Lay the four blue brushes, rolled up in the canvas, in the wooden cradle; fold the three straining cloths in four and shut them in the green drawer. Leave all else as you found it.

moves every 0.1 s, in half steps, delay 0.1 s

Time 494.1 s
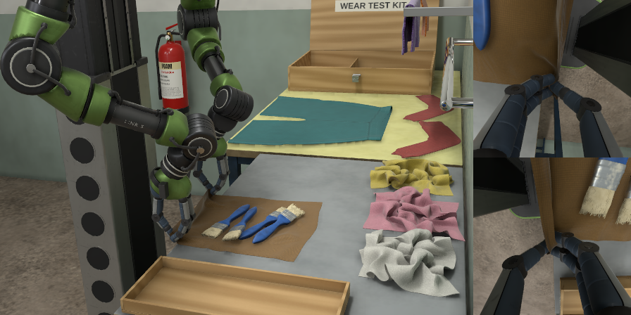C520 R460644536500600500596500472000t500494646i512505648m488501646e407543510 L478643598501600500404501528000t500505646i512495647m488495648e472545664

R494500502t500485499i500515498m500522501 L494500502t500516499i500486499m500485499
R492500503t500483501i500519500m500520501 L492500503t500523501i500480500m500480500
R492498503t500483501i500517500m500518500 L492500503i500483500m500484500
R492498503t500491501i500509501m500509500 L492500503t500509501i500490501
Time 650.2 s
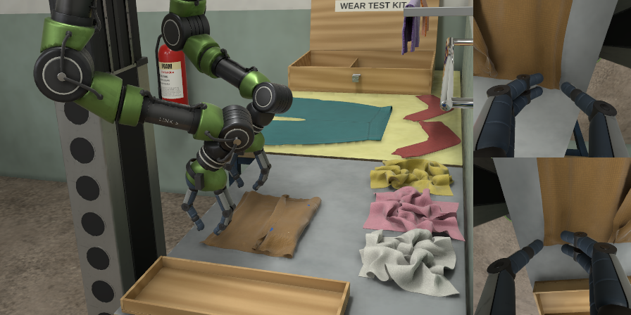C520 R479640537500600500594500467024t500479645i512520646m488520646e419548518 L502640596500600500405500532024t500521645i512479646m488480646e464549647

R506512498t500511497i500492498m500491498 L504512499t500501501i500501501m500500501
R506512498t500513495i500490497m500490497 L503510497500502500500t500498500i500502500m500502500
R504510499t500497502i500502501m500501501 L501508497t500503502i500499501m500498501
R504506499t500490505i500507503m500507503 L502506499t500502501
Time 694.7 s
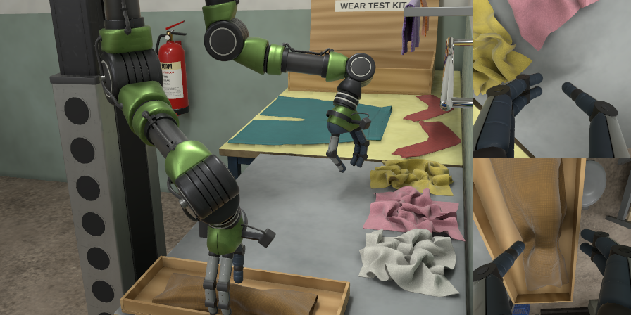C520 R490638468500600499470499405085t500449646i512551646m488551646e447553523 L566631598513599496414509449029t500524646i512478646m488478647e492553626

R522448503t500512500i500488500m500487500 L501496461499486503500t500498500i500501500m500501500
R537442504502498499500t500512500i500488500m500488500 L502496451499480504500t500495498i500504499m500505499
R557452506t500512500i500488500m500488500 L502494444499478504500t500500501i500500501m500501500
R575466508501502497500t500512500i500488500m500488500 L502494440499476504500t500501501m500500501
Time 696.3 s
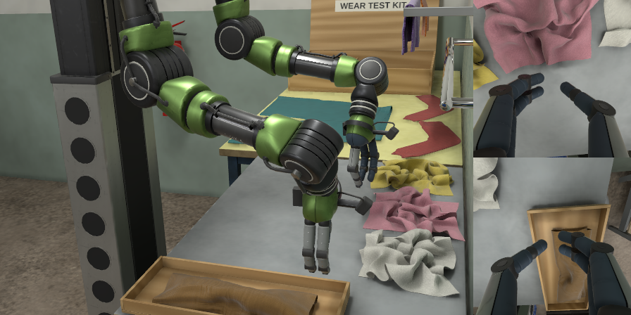C520 R531627472500600500468500405019t500482645i512518646m488518646e462551510 L568629567505600499443502418024t500521646i512480647m488480647e500551619

hold
L498498501
hold
hold
R508500512 L500500487500496500500
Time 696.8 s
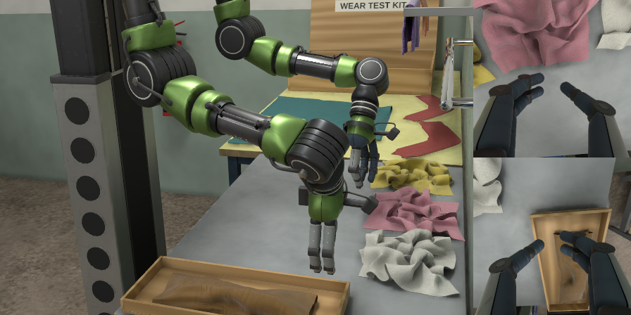C520 R533627472500600500468500405023t500479645i512520647m488519647e463551510 L568629566505600499444502417024t500521646i512480647m488480647e500551619

R519504523 L499502473498492501500
R531508540 L499506454499488503500
R541510551 L498508439499484503500
R548512559 L499508430501482504500
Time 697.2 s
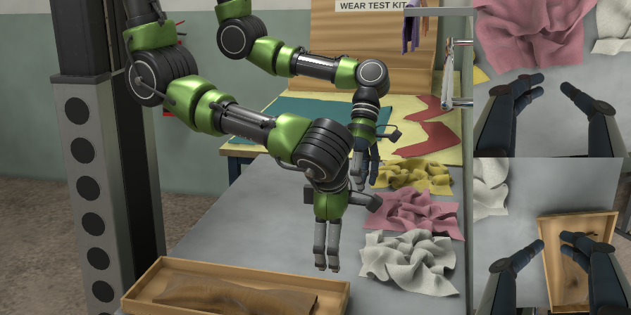C520 R536628476500600500468500405023t500479645i512520647m488520647e464551510 L568629561504600499447501415024t500521646i512480647m488480647e501551618

R551512563499502498500 L498508427501482504500
R551512563 L499508424499482504500
R551512563 L497508425499482503500
R551512563 L497508425499480503500
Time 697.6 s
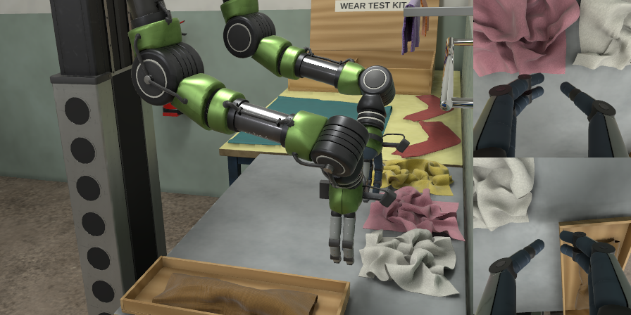C520 R544630485500600500467500406023t500479645i512520647m488520647e466550511 L568631549502600500456501410024t500521646i512480647m488480647e506549612

R551514561 L498510427499480503500
R544520554 L497516436499484503500
R535526547500500500500 L499522448499488503500
R524528534 L497526467
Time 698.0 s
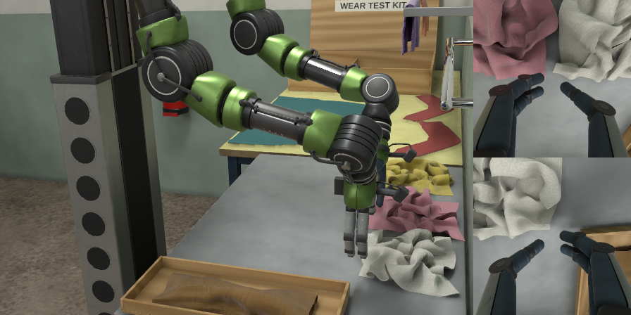C520 R552633494500600500467500406023t500479645i512520647m488520647e471550512 L568633538500600500465500406024t500521646i512480647m488480647e510547606

R512526523 L496526482
hold
R500508506
L498500501
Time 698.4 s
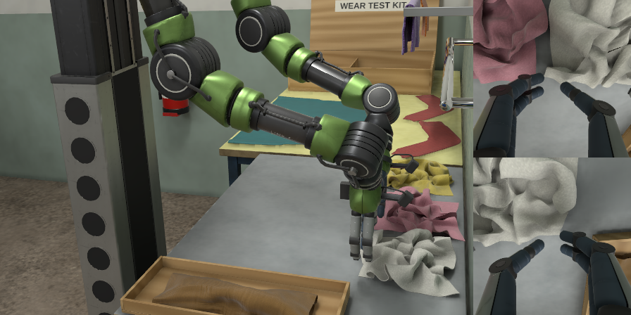C520 R555637498500600500467500406023t500479645i512520647m488520647e474549512 L568637534500600500467500406024t500521646i512480647m488480647e514544602

hold
hold
R498504501500504500500 L498504501500498500500
R499508503500510500500 L497510499
R497516503500516500500 L497518497500496500500
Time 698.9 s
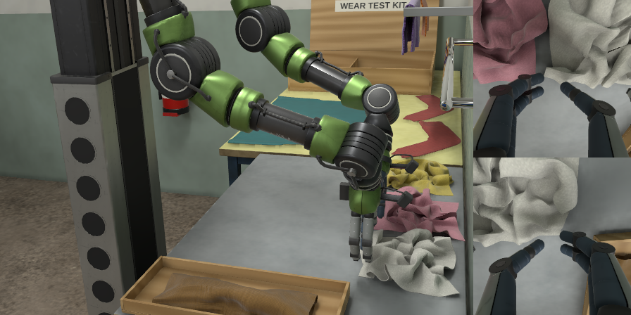C520 R555638498500600500467500406023t500479645i512520647m488520647e475548512 L568637534500600499467499406024t500521646i512480647m488480647e514544602

R498520505500522500500 L497522497
R496526506500526500500 L497526497502496499500
R498526507500526500500 L497526497502496499500
R498524505 L497526497
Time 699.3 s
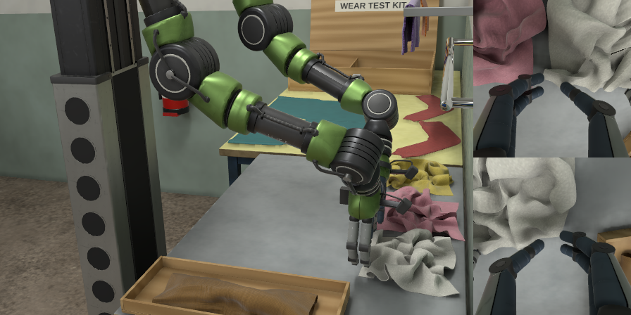C520 R554641498500600500457500410023t500479645i512520647m488520647e474549512 L568641534500600500469500405024t500521646i512480647m488480647e515543600

R499522503499510498500 L497522499
R498518501 L498518501499498498500
R498512501 L498512501
R499506503
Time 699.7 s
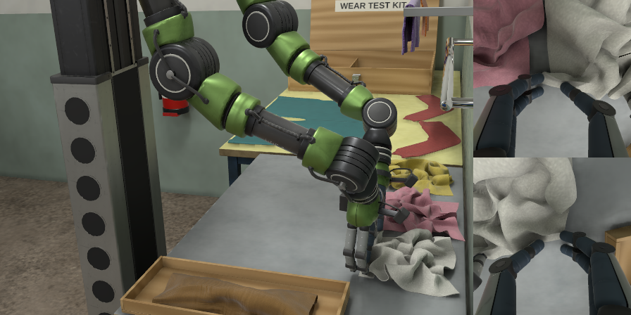C520 R554645499500600500450500413023t500479645i512520647m488520647e474549512 L567645533500600501470500404024t500521646i512480647m488480647e518541597

R499502503
hold
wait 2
R498500501 L498500501
R498502501 L498504501
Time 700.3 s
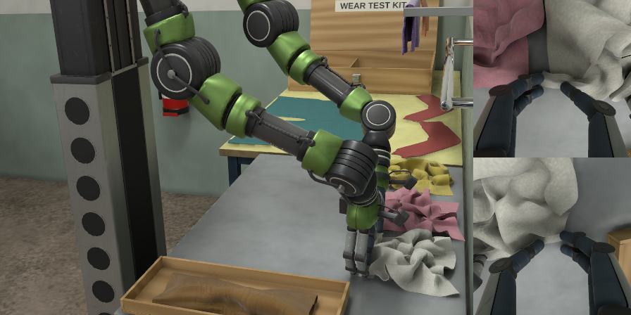C520 R554646499500600500450500413023t500479645i512520647m488520647e475548512 L567646533501600500471500404024t500521645i512480647m488480647e518541597

R498506501 L498506501
R498508501 L499508503
R498510501
R498508501t500499500 L499504503
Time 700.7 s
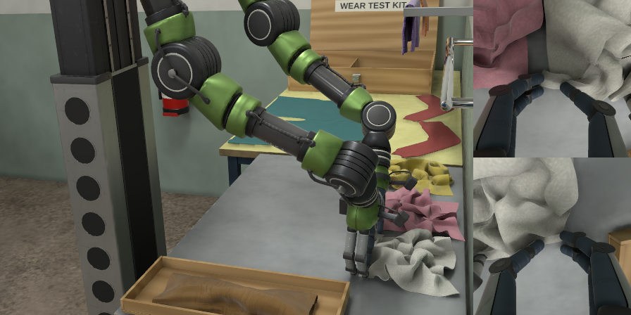C520 R554646499501600500450500413023t500480645i512520647m488520647e475548512 L567646533501600500471500404023t500521645i512480647m488480647e519540596

R498506501
hold
hold
L497504503
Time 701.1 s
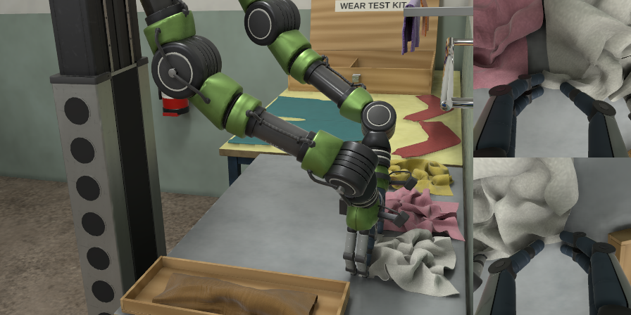C520 R555646499501600500450500413023t500480645i512520646m488520647e476548512 L567646533501600500471500404023t500521645i512480647m488480647e520540596

Rt500498501 Lt500501501
Ri500501501
Rt500502501i500497501m500496500 Lt500497501i500504500m500505500
Rt500504500i500496500m500495500 Lt500495500i500505500m500506499
R496504501t500504500i500495500m500495500 Lt500495500i500505500m500506500
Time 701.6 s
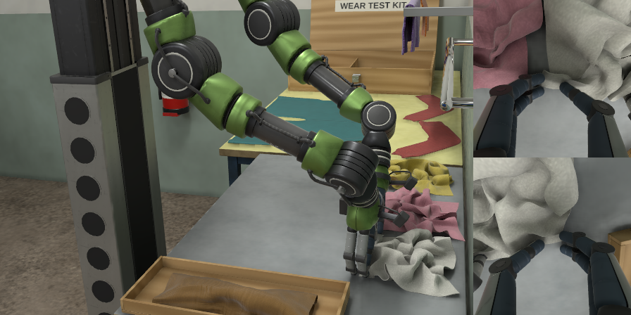C520 R555646499501600500450500413020t500480645i512518646m488518647e476548512 L567646533501600500471500404020t500519646i512482647m488482647e519540596

Rt500505500i500496500m500495500 Lt500495500i500505500m500506500
Ri500496500m500495500 Lt500495500i500505500m500505500
Rt500504500m500495500 L498502505t500495500i500505500m500506499
Rt500504500i500496501m500495500 Lt500495500i500505500m500506500
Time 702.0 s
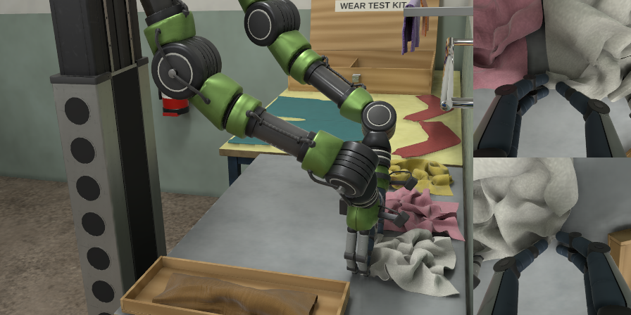C520 R555646499501600500450500413010t500486645i512513646m488512647e475548512 L567646533501600500471500404008t500513645i512487646m488489647e519540596

Rt500504500m500495500 Lt500495500i500505500m500505500
Rt500504500i500496500m500495500 L497504503t500495500i500505500m500505500
Rt500504500i500496500m500495500 Lt500495500i500505500m500506500
R499506503t500504500i500496500m500495500 Lt500499500i500505500m500506500
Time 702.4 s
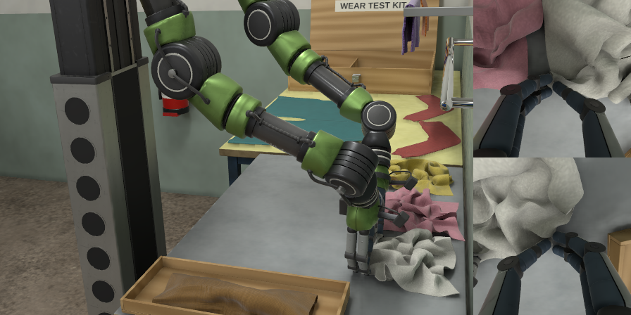C520 R554646499501600500450500413000t500490645i512509646m488506647e475548512 L567646533501600500471500404000t500509646i512492647m488494647e519540596

R499504503t500504501i500496501m500495500 Li500505500m500506499
Rt500504501i500496501m500496500 L497504503i500506500
Rt500505500i500496500 Lt500498499i500502499
Rt500505500i500495500 Lt500489495i500507496m500509495
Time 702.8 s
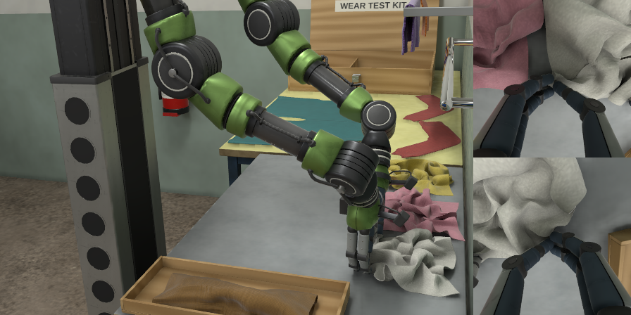C520 R555646499501600500450500413000t500494646i512505647m488503647e476548512 L567646533501600500471500404000t500510646i512495648m488497648e519540596

Rt500509495i500493497m500491496 Lt500481491i500513493m500515492
Rt500517490i500486493m500484492 Lt500477488i500518491m500518490
R496504501t500523486i500482490m500480489 Lt500478488
R496502501 L499502503
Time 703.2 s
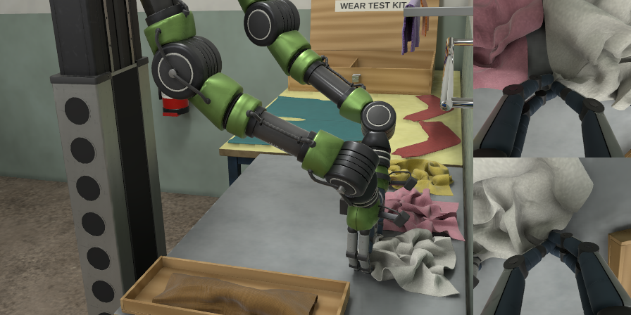C520 R555646499501600500450500413000t500497645i512502646m488501647e476548512 L567646533501600500471500404000t500507645i512494647m488503645e519540596

hold
R496502501
R496504501
hold
L499504503
hold
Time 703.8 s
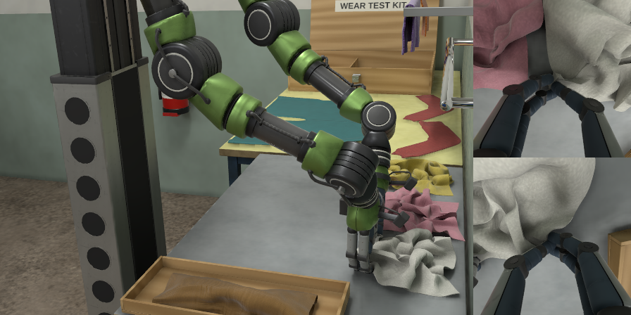C520 R555646499501600500450500413000t500497645i512502646m488501646e475548512 L567646533501600500471500404000t500507645i512494647m488503645e519540596

hold
hold
R497506503
L499502503
R497504503
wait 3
R494494502 L497492503
R492480503501498502500 L493480505
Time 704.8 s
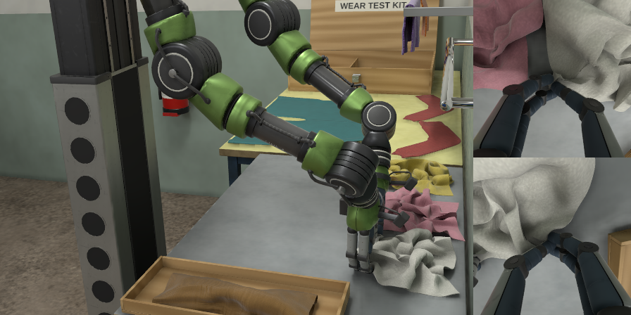C520 R555646499500600500450500413000t500497645i512502646m488501646e476548512 L567646533501600500471500404000t500507645i512494647m488503645e519540596

R490462501501496502500 L490462508499502503500
R486446503500494500500 L486448509
R480438503499490498500 L482438515498502501500
R472438504499488498500 L478438521499502498500
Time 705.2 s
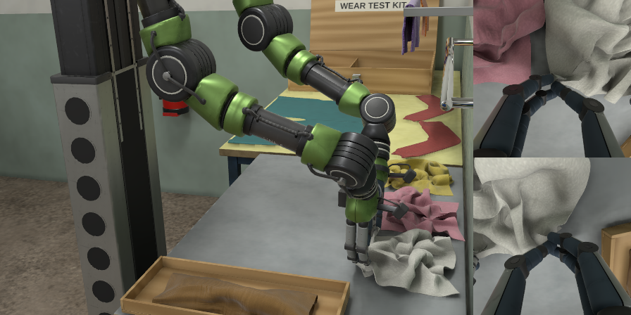C520 R553641499500600500452500412000t500499644i512502646m488501646e472549513 L566641534500600500470500405000t500507645i512494647m488503645e515543600

R469440502499486496500t500519488 L472440524499502496500
R467442503499486496500 L473442526499502496500
R467444503499486496500t500496501i500502501m500503500 L471442525499502496500
R467444503499488496500 L473444526499504496500
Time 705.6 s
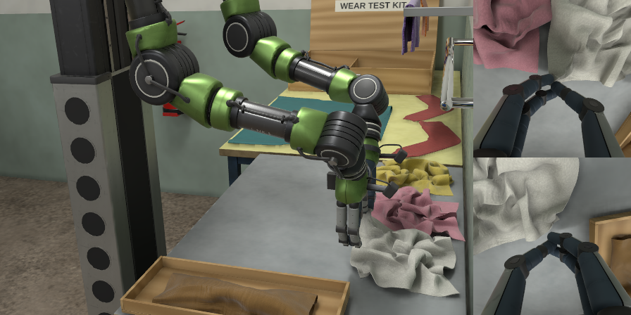C520 R549631499502600500458500409000t500499644i512502646m488501646e465551516 L562631537501600499469499405000t500507645i512494647m488503645e506548608

R469448502497488497500 L472448524501504496500
R469454502497490497500t500506497i500495498m500496498 L476452523
R477462500499490498500t500506498i500496498m500496498 L481462517499502496500
R481472500t500501500i500499500m500499500 L486472513
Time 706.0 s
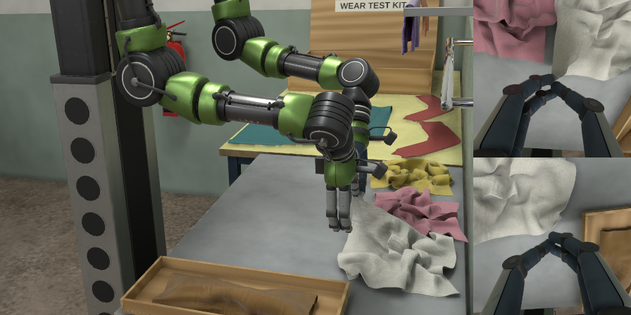C520 R544623499504600498464500407000t500496644i512503646m488503646e458552518 L559623541504600499467500405000t500507645i512494647m488503645e499551614

R490482501500496500500 L490482508
Rt500499500i500500499m500500499
Ri500500499m500500499
hold
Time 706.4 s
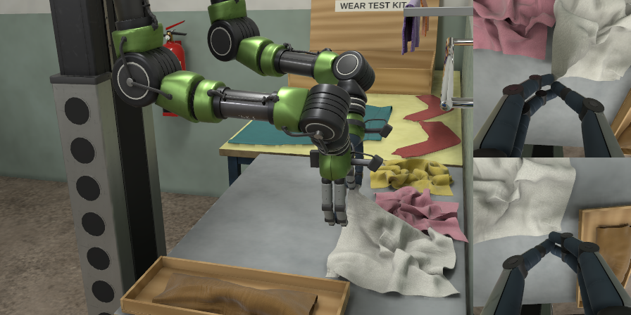C520 R542621499504600499467500406000t500496645i512504646m488503646e456553519 L557620542504600498467500406000t500507645i512494647m488503645e496552616

Rt500502500i500499500m500499500
Rt500502499i500498499
Ri500498500
Rt500500499i500499500m500499500
hold
R498498501t500501500i500499499m500499499
Ri500498499
hold
hold
Ri500499500
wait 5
Rt500500499
hold
hold
Rt500502500i500498499
R498502501t500502500
R496512501t500496501i500504500m500504501
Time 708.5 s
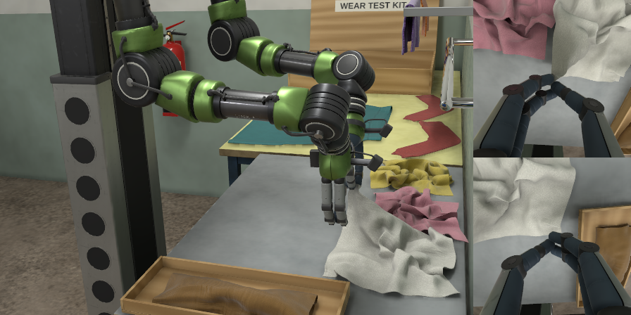C520 R542621499504600499467500406000t500495644i512503646m488503646e456553519 L557620542504600498467500406000t500507645i512494647m488503645e496552616

R494524502t500488501i500512501m500512501
R491540503501500502500t500484500i500516500m500513500
R489554504501498504500t500487500m500513500
R488562502
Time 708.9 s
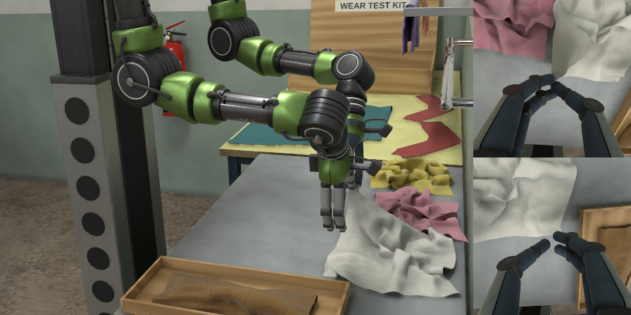C520 R542624499504600499467500406010t500486645i512513647m488512647e456553519 L557620542504600498467500406000t500507645i512494647m488503645e496552616

R488564502501498504500m500504500
R488558502501500504500
R489552504501500504500
R491540503
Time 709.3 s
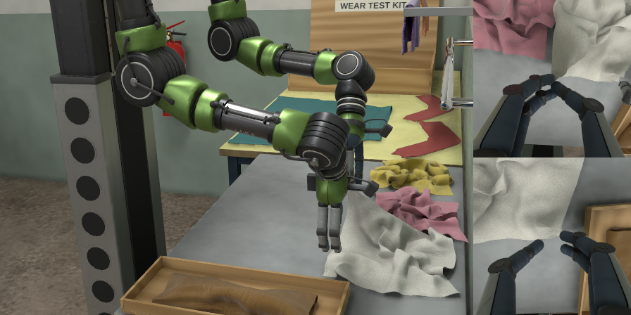C520 R540634500502600500467500405024t500479645i512520646m488520646e458552518 L557620542504600498467500406000t500507645i512494647m488503645e496552616

R492530503501500502500
R496518501
hold
R498502501
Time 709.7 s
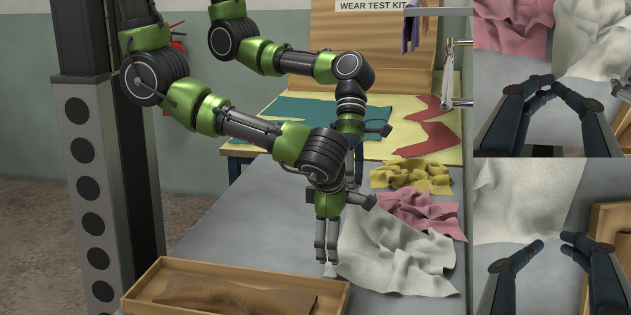C520 R539640500500600500467500406024t500479645i512520646m488520646e460552517 L557620542504600498467500406000t500507645i512494647m488503645e496552616

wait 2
R498502501
R498508501
R498516501
R499520503
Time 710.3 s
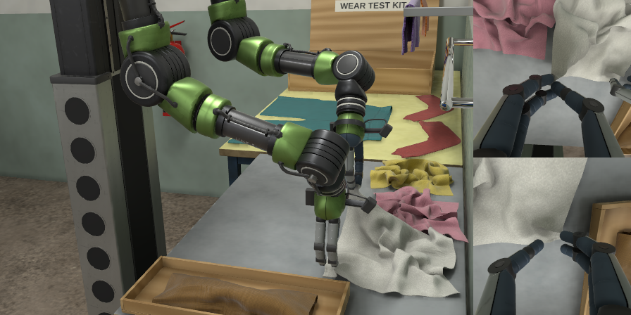C520 R539640500500600500467500405024t500479645i512520646m488520646e460552517 L557620542504600498467500406000t500507645i512494647m488503645e496552616

R499522503
R499520503
R498518501
R498512501
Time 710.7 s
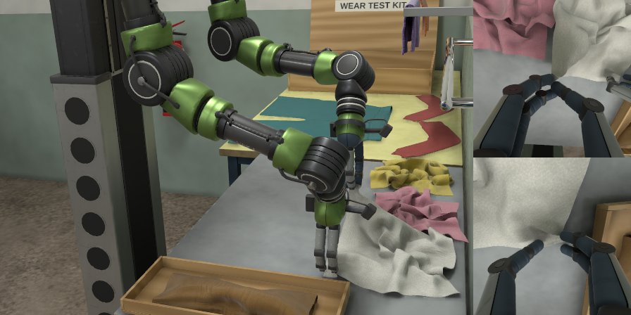C520 R539644500500600500467500405024t500479645i512520646m488520646e462552516 L557620542504600498467500406000t500507645i512494647m488503645e496552616

hold
R498502501
hold
hold
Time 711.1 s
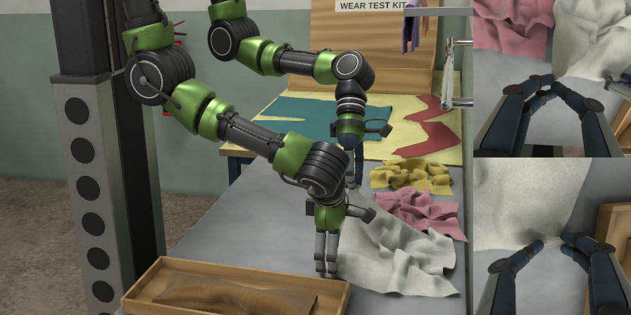C520 R539646500500600500467500406024t500479645i512520646m488520646e462552516 L557620542504600498467500406000t500507645i512494647m488503645e496552616

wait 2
R499502503
R499504503
R499508503
R498508501
hold
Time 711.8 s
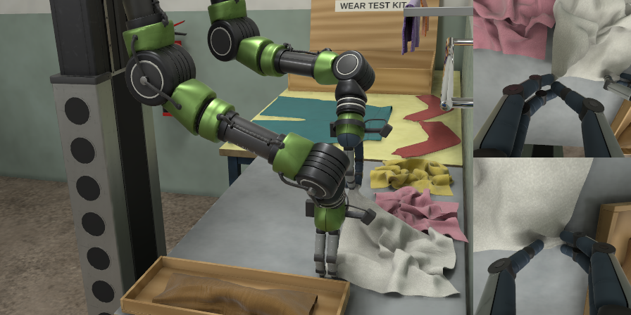C520 R539646500500600500467500405024t500479645i512520646m488520646e463552516 L557620542504600498467500406000t500507645i512494647m488503645e496552616

R498506501t500500501
hold
Rt500501500i500499500m500498500
Rt500504499i500497500m500496499
Rt500503499
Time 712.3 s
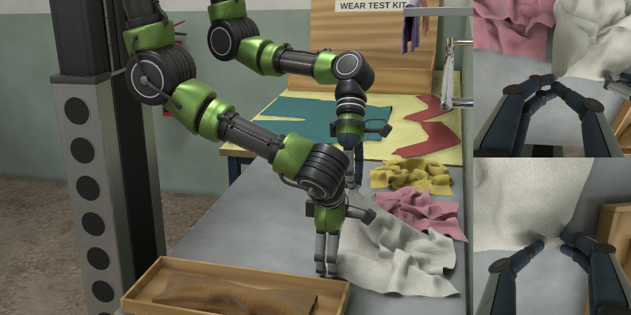C520 R539646500501600500467501405022t500480645i512519646m488519646e463551516 L557620542504600498467499406000t500507645i512494647m488503645e496551616

Rt500501500m500498500
hold
Rt500499501i500501501m500501501
Rt500504499i500497499m500497499
R496504501t500511496i500491498m500491497
Rt500518492i500486495m500485494
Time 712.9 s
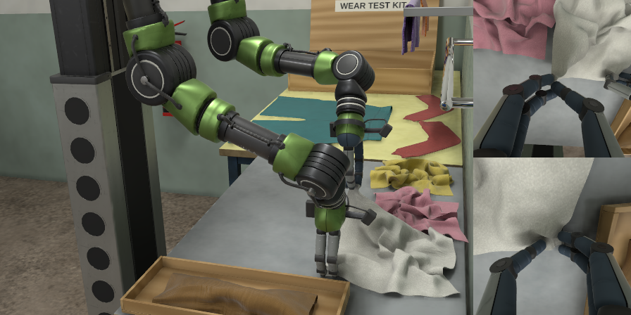C520 R539646500501600500467500405016t500483644i512516645m488516646e463552516 L557620542504600498467499406000t500507645i512494647m488503645e496552616

Rt500516493i500487495m500486495
Rt500511495i500490496m500490496
R499500503m500491497
R499502503t500509496
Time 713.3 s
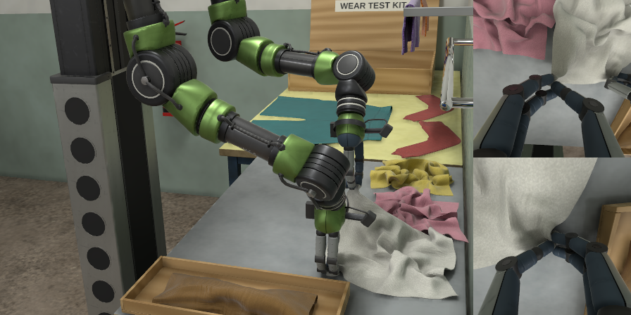C520 R539647500500600500467500405000t500495640i512507643m488507643e463552516 L557620542504600498467500406000t500507645i512494647m488503645e496552616

Ri500491497
R498504501t500510496m500491496
hold
Rm500490496
Ri500491497
hold
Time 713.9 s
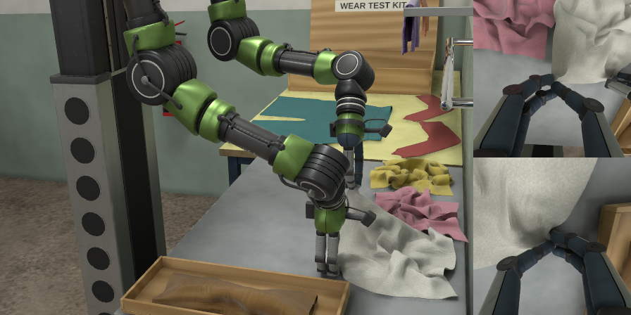C520 R539647500501600500467500406000t500495640i512506643m488506644e463551515 L557620542504600498467499406000t500507645i512494647m488503645e496551616

Rt500511495
Ri500490496
Rm500489495
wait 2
R496492501 L497498503
R496478501 L496498506
R496460501499500503500 L491496510
R496444501 L488494513
R492436503498500501500t500511495 L486492513
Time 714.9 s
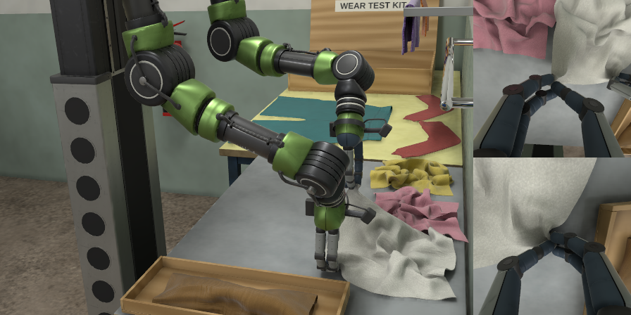C520 R539645500500600500467500406000t500495641i512506644m488506644e462552516 L557620542504600498467499406000t500507645i512494647m488503645e496552617

R488434502499500498500 L484492514502500499500
R488432502499500496500 L486492513
R487434500499500496500t500512494i500490495m500488495 L486492513
R487434498499500496500 L486494515
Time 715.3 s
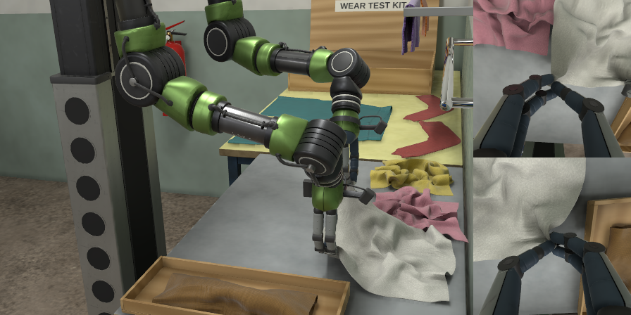C520 R537635500501600499467499406000t500495641i512506644m488507644e457553519 L555619544505600498467500406000t500507645i512494647m488503645e494552618

R485436499499500496500i500489495 L486492515
R487438498499500496500 L486494513
R487444500499500496500 L489492510
R490454501 L491494510
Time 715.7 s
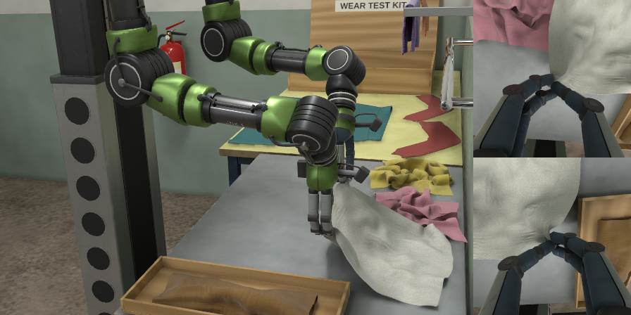C520 R536625499503600498467499406000t500495641i512506644m488506644e452553521 L553618546505600499467500406000t500507645i512494647m488503645e491552620

R492468501499500498500 L493496509
R494480502
hold
hold
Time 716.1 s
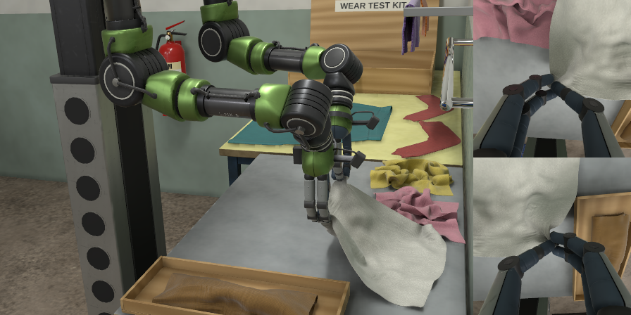C520 R534618499504600498467500406000t500495641i512506644m488506644e449553522 L552618548505600499467500406000t500507645i512494647m488503645e490553621

hold
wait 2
R489492504 L489494506
R479486507 L479486512
R463476511 L463478521
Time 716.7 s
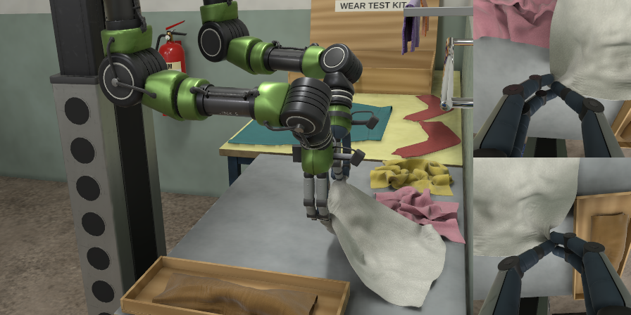C520 R534618500504600498467500406000t500495641i512506644m488506644e449553522 L551617548505600499467500406000t500507645i512494647m488503645e490553622

R450470515 L452472527
R443466518499500498500 L445468532
R440466521 L445466530
R441468520 L445468532
